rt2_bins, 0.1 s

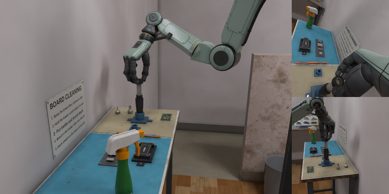R 532 70 193, -2 -1 -100, 36 93 -1, 28, tips 20 30 149, 31 77 150, 8 77 150, -14 52 67. Camera -5 1041 457, 44 -85 -30, -89 -46 -2

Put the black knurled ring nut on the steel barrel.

0 128 128 128 128 128 128 227 128 128 128 128 128 128 128 128 128 128 128 128
